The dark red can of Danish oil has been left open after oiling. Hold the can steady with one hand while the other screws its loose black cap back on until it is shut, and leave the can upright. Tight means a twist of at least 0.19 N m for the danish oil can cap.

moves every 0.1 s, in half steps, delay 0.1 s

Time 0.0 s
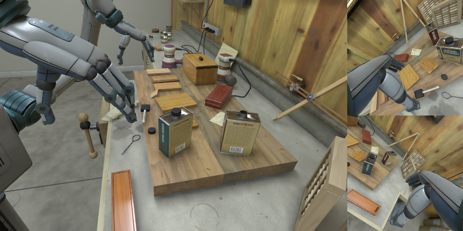C533 R472542314499600500597500525093t515490622i521603619m504605623r487605619l472601598e385529260 L468559429501600500403501475093t515510622i521397619m504395623r487394619l472398598e402578459

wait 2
Li501500500r500508502l500502501
Li502500500m501500500r500536501l501519507
Li502500500m502500500r501558485l504543503
Lr503560464l508560482
Lr504537462l509547467
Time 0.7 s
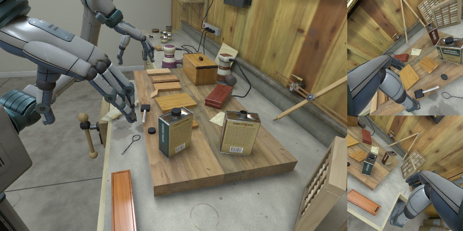C533 R472542314499600500597500525093t515490622i521603619m504605623r487605619l472601598e385529260 L468559429501600500403501475093t515510622i523397619m505395623r487431620l473419605e402578459

Lr503515473
Ll503506488
Lt500499500i500501500m500501500r500501494l502502494
L505502497502504498500t500495500i500504501m500505500
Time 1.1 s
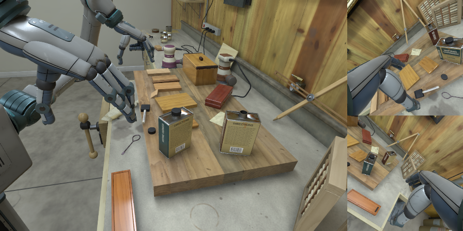C533 R472542314499600500597500525093t515490622i521603619m504605623r487605619l472601598e385529260 L468559429501600500403501475093t515510622i523397619m506395623r491468581l481466574e402578459

L512504492505508497500
L523508486507516495500t500495500m500505500
L532510479510524491500t500499500i500504502m501500500
L537512476510528488500t500497500m500503500
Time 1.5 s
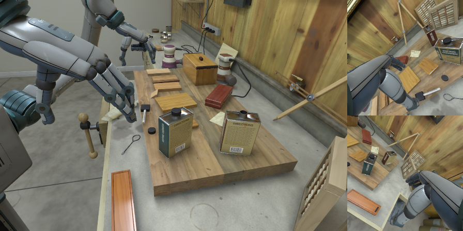C533 R471542314499600500597500525093t515490622i521603619m504605623r487605619l472601598e385529260 L471559428503600503402503482089t515505622i523400620m506400623r491468578l482468571e402578458

L539514474512530488500
L541514474512530488500
L541514472512530488500m500501500
L541516472510530488500
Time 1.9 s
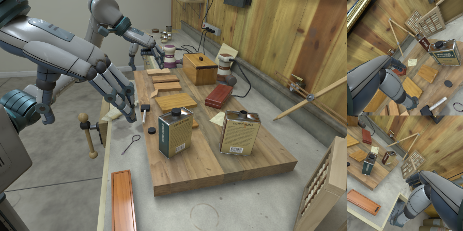C533 R472542314499600500597500525093t515490622i521603619m504605623r487605619l472601598e385529260 L481562422514598512401513507084t515502622i523404621m506403623r491468578l482468570e403579458

L541516472511530486500
L541514474513530486500
L540514476512530488500
L540514476512530488500
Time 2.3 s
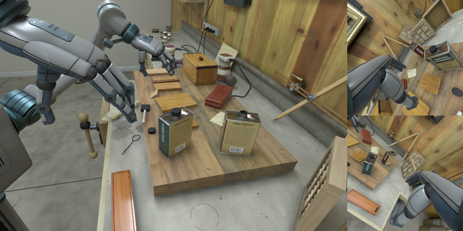C533 R472542314499600500597500525093t515490622i521603619m504605623r487605619l472601598e385529260 L491565416526595516407520531083t515502622i523404621m506403623r491468578l482468570e404580458

L541516474512532488500
L541516474512532488500
L540516476513530486500
L540514478513530486500
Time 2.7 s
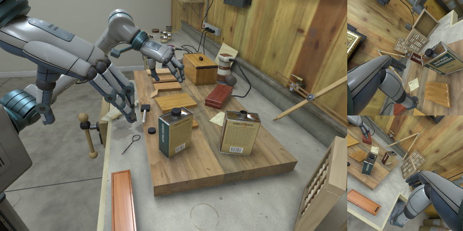C533 R472542314499600500597500525093t515490622i521603619m504605623r487605619l472601598e385529260 L499568411536591518417523551083t515502622i523404621m506403623r491468578l482468570e405579458

L540514476512530488500
L540516476512530488500
L540516476512530488500
L540514476513530486500
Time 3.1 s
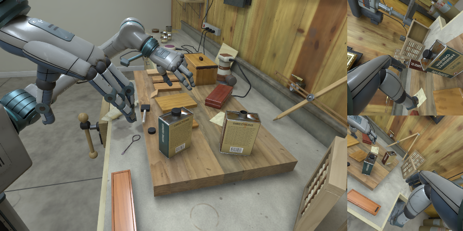C533 R472542314499600500597500525093t515490622i521603619m504605623r487605619l472601598e385529260 L508571406549586517434524571083t515502622i523404621m506403623r491468578l482468570e407578456

L540514476513530486500
L540516478512530488500
L542516477512530488500
L542514477512530488500
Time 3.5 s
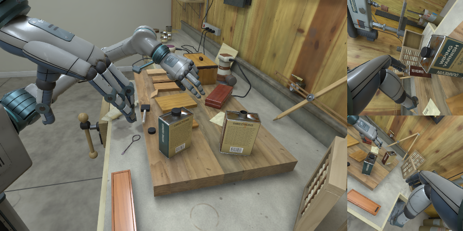C533 R471542314499600500597500525093t515490622i521603619m504605623r487605619l472601598e385529260 L518574400560579512454521586083t515502622i523404621m506403623r491468578l482468570e411575454

L540514476514530488500
L540514478514530488500
L540514478512530488500
L540514478512530488500
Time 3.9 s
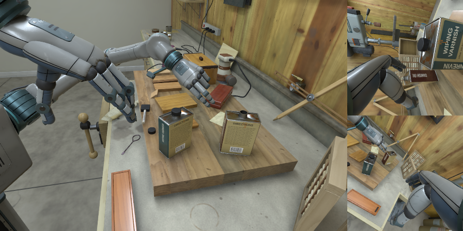C533 R472542314499600500597500525093t515490622i521603619m504605623r487605619l472601598e385529260 L527577395569572505477515596083t515502622i523404621m506403623r491468578l482468570e417572450

L542516477514530488500
L542514477512530488500
L540514478512528488500
L533512483512524490500
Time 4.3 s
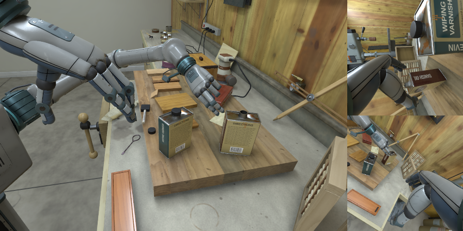C533 R472542314499600500597500525093t515490622i521603619m504605623r487605619l472601598e385529260 L538580389575565494503506600083t515502622i523404621m506403623r491468578l482468570e428570441

L524508488509518493500
L515502492505510495500
hold
hold
